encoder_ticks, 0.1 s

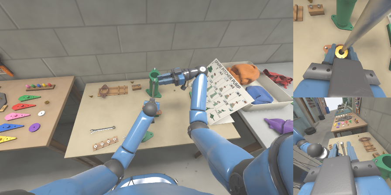R joints 16 34 85 89 -108 -62, 588 -139 333, 0 99 -17, 100 0 0, 30. L joints -38 17 94 -17 -69 23, 589 -105 118, 68 -19 -71, -26 -96 0, 41. Torso joints 586. Base. Camera 106 -9 786, 63 -7 -78, -11 -99 0
2227,2432,3021,3058,815,1342,30,1615,2246,3117,1853,1259,2305,41,586,0,0,2048

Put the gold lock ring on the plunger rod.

2222,2428,3025,3055,820,1336,27,1615,2246,3116,1853,1260,2305,36,586,0,0,2048
